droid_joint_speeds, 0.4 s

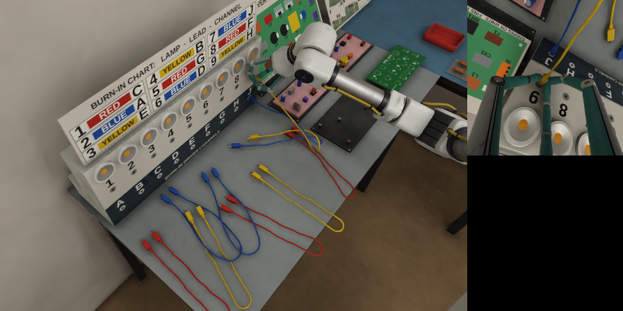R joints 26 45 -16 98 35 -74 -65, 693 -485 153, 61 -9 -79, 14 99 0, 7, tips 0 -13 199, 4 7 196, -4 7 198. Torso joints 452. Base. Camera 265 264 957, 32 -48 -82, -82 -57 1

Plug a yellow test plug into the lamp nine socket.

[-0.08, -0.06, 0.05, 0.00, -0.14, 0.20, 0.01, 0.76, 0.000, 0.019, -0.013, -0.025, -0.014, -0.019, 0.025, -0.016, -0.021, 0.001, 0.000, 0.000, -0.002]
